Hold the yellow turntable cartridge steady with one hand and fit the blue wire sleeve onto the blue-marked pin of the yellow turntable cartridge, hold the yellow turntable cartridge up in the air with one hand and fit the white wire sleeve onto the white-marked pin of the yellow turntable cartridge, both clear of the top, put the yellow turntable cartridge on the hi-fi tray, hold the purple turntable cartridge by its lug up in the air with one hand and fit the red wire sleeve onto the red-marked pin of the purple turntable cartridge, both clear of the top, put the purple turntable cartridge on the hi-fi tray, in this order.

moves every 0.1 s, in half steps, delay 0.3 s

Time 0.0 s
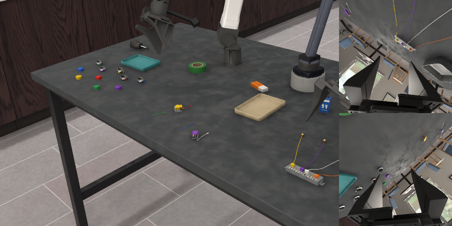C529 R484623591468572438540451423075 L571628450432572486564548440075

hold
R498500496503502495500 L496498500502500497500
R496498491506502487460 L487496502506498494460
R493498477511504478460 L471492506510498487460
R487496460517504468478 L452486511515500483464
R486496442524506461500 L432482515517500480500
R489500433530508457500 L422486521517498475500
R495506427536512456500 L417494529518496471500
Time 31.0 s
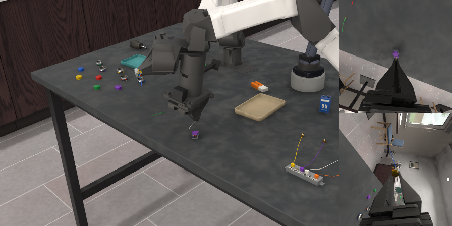C529 R473611524403511479493402479016 L507638491487598512580518442001

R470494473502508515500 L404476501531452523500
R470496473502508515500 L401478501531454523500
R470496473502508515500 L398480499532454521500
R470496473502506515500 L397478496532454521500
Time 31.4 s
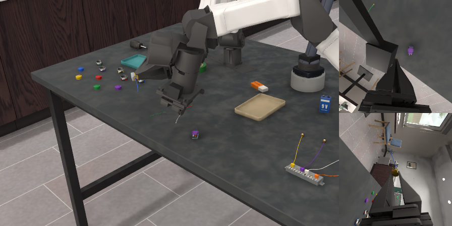C529 R471612520402507481498403476016 L495633491473594518587532464001

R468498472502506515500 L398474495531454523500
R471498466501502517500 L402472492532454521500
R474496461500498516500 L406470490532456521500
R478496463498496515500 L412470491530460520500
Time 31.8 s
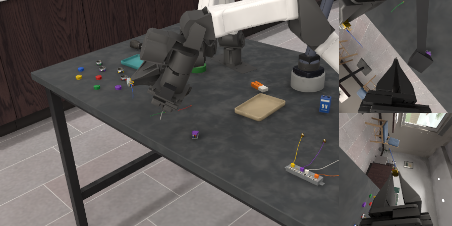C529 R468614516402502482503404473016 L484629491460589522589543485001

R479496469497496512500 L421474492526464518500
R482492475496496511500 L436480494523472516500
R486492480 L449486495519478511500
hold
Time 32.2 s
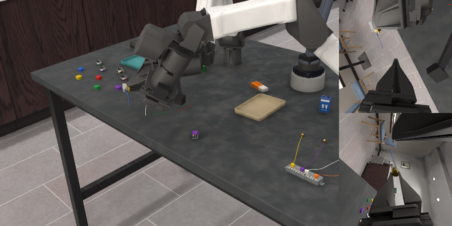C529 R466616512402498481508404472016 L476625490450584523586550503001

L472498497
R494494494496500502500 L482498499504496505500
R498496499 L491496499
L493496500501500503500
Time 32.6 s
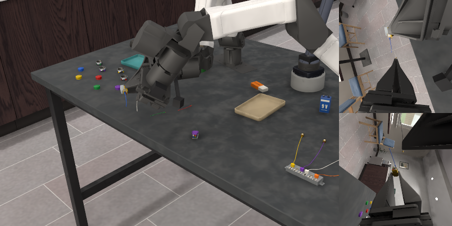C529 R465615510402495480511404473016 L471621490445580523583553515001

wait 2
R515496507495502497500 L499474509498496508500
R534492513488504493500 L506454520494492510500
R559492522478506487500 L522446534490488513500
R584490532468508483500 L536432549487484518500
R599478536457510481500 L547420561486482524500
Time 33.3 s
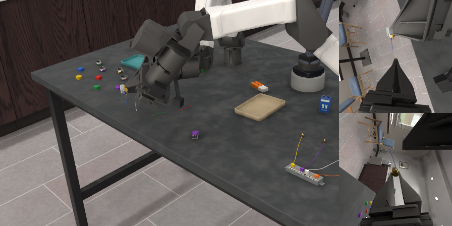C529 R465615509402495480510404473016 L471621490444580523583554515001

R600470544449512483500 L551416559485478528500
R586472552451516485500 L548428545487476529500
R568478555456518488500 L540444526490476529500
R546484551467516492500 L527460509490478524500
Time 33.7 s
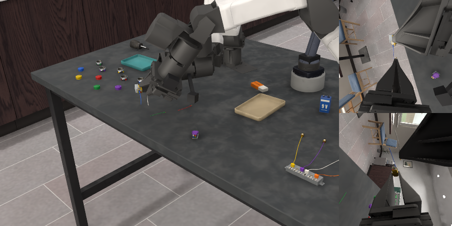C529 R479615512402501481502401487016 L481619500443581517582555516001

R528488543475514494500 L514470499492480521500
R514488534483512497500 L501470494
R507486523 L494470494
R504484512 L491474495498492511500
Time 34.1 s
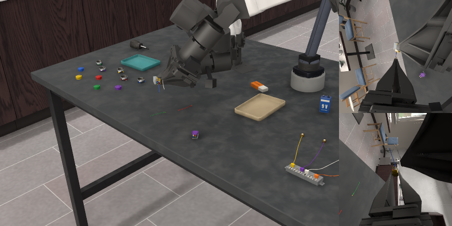C529 R488613516401503484497400502016 L488616505438578511578560518001

R502484504493502500500 L493480496500496507500
R503486499 L495484497
hold
hold
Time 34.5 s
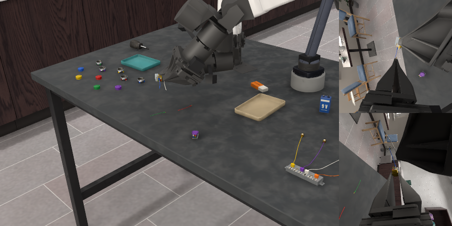C529 R488613518401503488496400507016 L488616504436576507576562520001

R505470496495502501500 L481490500498496508500
R504458493493504503500 L468494502496492511500
R505450491491504504500 L464494506494492513500
R506446490 L462494510494492513500
R505452491 L468498511
R505460496492502502500 L474502508
R504474498 L485500502500496504500
R501484498496500500500 L493496500501498503500
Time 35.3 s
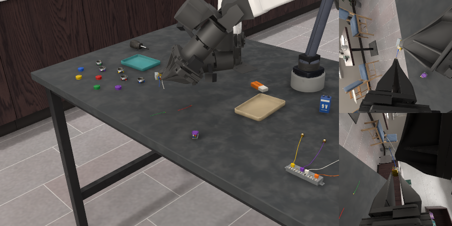C529 R488612517401503489497400508016 L487615504434575505574564520001

R501486498 L496496500
hold
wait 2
R506492490502494501500 L507504500506492494500
R508498484506490501500 L517510499510486487500
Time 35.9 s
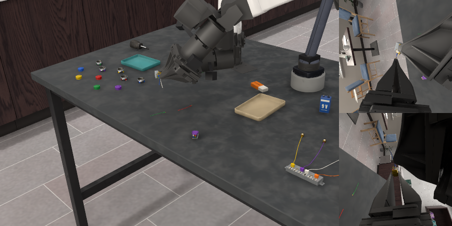C529 R488611517401502489497400509016 L486615505433574505573565520001

R507500485 L518510497513486487500
R504498489503494499500 L515508498509490489500
L510504499504494493500
R502496497500498500500 L506500501502498497500
L504498500
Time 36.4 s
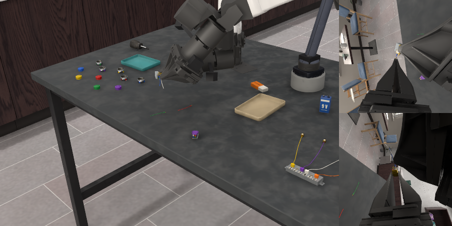C529 R489611516401502487497400507016 L487616505435576505574562525001

L504498500
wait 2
R505496491498496499500 L509504501500500496500
R506494490497494501500 L514506499500500493500
L512504500
R504494493497496501500 L506502501500500496500
R503494495 L503498502501500498500
R502496497497498501500
hold
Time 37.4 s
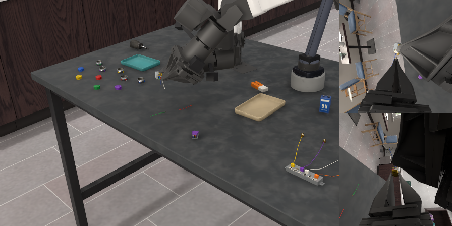C529 R489611516401502486497400507016 L487617505436576504575561526001

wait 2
R507494488497494501500 L499494502500500500500
R509494482497488501500 L499492502501500503500
R510494480 L497490505501502503500
R511494478496486500500 L498488508502502504500
R513494475496486500500 L499486518504506505500
R518494471496482500500 L499482525506508506500
R521494466496480500500 L499480532508510507500
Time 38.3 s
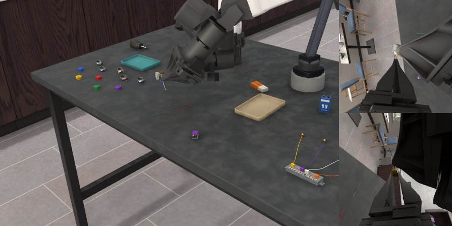C529 R489611515401502484497400507016 L487617505436577505575561526001

R522494464496478500500 L497478536508512507500
R518494471496484500500 L498482527506508506500
R511496481496488500500 L499484518504506505500
R510496483496490500500 L498486515
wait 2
R521492466496480500500 L497478536509512508500
R533488450494472499500 L499470556513518510500
R545486434491462499500 L500460577518524513500
R556482419491452499500 L504452598521530515500
R570478407489444498500 L506440622527538516500
R582474395489436498500 L509432641533544520500
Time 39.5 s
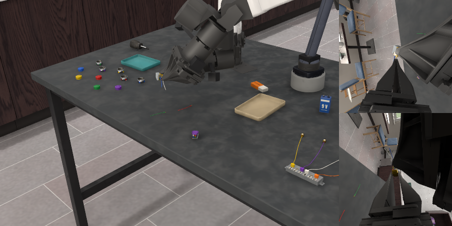C529 R490611514402502483497400507016 L487617505436577506575561525001

R584474394489434498500 L511430644533546520500
R584476394 L509430643
hold
R580476399489438498500 L508432638
R567480412491448499500 L505442615526536518500
R551484430492460498500 L502454590521528515500
R537488450494470499500 L500466566514520511500
R521492468496484500500 L501476538509512508500
R505494491497496501500 L500490504501502503500
R491498511500508500500 L500502477494492499500
R488496516500510500500 L500504472494490499500
R490496513 L501504475494492499500
R496494502499504502500 L500498488497496501500
R504494493497498501500 L501494505499500502500
R506492490497496501500 L499492509501502503500
hold
hold
L498494503501500503510
L499494502501500503507
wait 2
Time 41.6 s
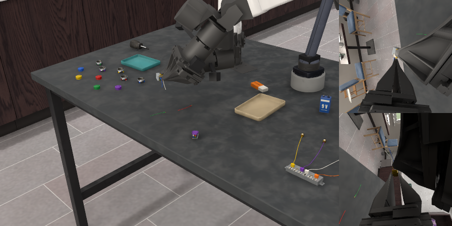C529 R490611514402502482496400507016 L487617505436577505575561525001

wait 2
R502494497 L511486502502502501500
R501494498497500501500 L523478500502504501500
L530472497
L538466495
R507494497498496499500 L541462494500506500500
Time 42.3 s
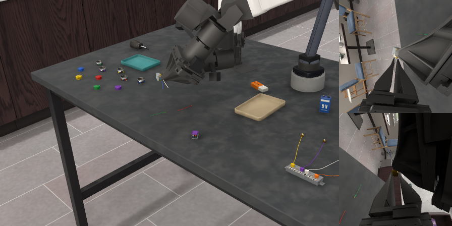C529 R490611514402502482496400507016 L487617505436577505575561526007

R514496497499492497500 L539458493
R521502496504488498500 L531452491496512502500
R529510494510484495500 L523452488492518505500
R539520493519478492500 L517478487487530499500
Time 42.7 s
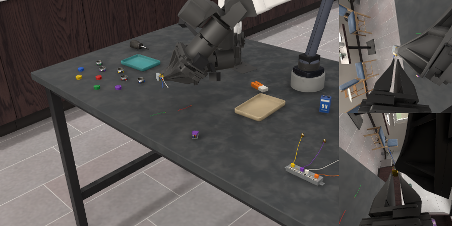C529 R490611514402502482496400507016 L490614505435576506575562525007

R548526489525472489500 L513504487481540496523
R557534487529468487500 L512508484477548496500
R564538487531466484500 L512518484475554494500
R568532480529464483500 L516534484473556491500
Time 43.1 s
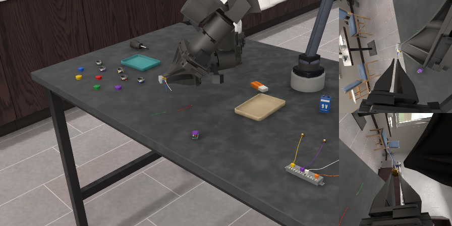C529 R493613513403506476494400501016 L492612503436576507576562516014

R569522474525462482500 L520542486474558489500
R571520475526464480500 L523542488474560489500
R573522476524464479500 L525538489475560492500
R575520480527464479500 L525534489476562493500
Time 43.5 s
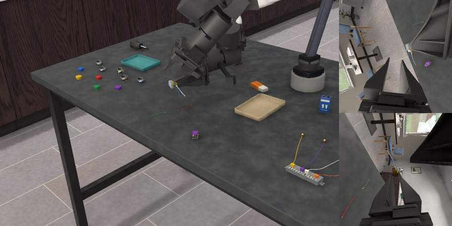C529 R499616510407514466489401489016 L492611500437577510577564496030

R574516482525464478500 L525532489476562493500
R575512484523466477500 L523534488478562494500
R575508487523468477500 L523536488477560496500
R576508490524468475500 L523536488477560496500
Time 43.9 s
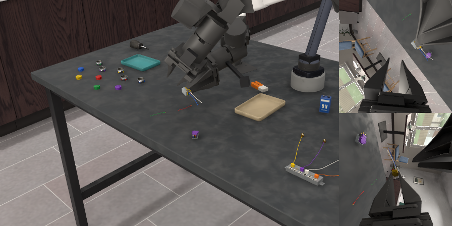C529 R508621508415526455485404475016 L494615498441580515574560470030

R577506493524468475500 L522534490479560497500
R574504498526470476500 L520530491479562499500
R573506502527472474500 L518528490479562499500
R573522507532472475500 L519526488480562502500
